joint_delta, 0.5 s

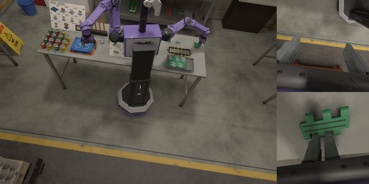R joints 94 49 -50 51 77 -71 31, 267 -779 23, 0 0 -100, 98 -20 0, 13. L joints 148 -8 -123 136 48 -84 53, -7 472 356, 0 0 -100, -29 -96 0, 94. Torso joints 828. Base. Camera -1177 270 1525, 49 -13 -86, -13 -99 7

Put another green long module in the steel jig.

R682396329736529483398487 L501501500500500501499500 B500500500
